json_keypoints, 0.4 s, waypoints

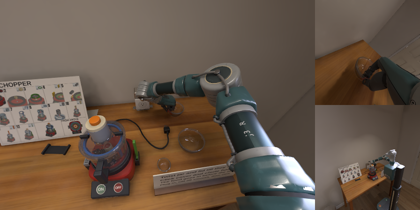R 638 -155 55, 4 -17 -98, 17 -97 18, 0, tips 15 37 125, 23 50 126, 9 52 124, -10 43 56, -22 42 51. Base. Camera 138 -15 555, 74 -11 -67, -15 -99 0
{"arm": {"points": [633.3, -134.8, 173.6, 636.1, -145.7, 53.7, 639.5, -165.0, 57.2], "thumb": [15.4, 37.1, 124.7], "index": [23.0, 50.2, 125.7], "middle": [8.7, 51.7, 124.3], "ring": [-9.7, 43.2, 55.6], "little": [-22.0, 42.0, 51.0]}, "base": [0.0, 0.0, 0.000]}

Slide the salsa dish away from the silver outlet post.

{"arm": {"points": [635.2, -150.2, 169.1, 638.2, -161.3, 49.2, 641.6, -180.7, 52.8], "thumb": [18.6, 65.1, 112.7], "index": [19.7, 35.7, 119.6], "middle": [4.9, 41.9, 119.0], "ring": [-9.8, 43.5, 55.4], "little": [-21.5, 41.1, 51.3]}, "base": [-0.1, -0.1, 0.000]}
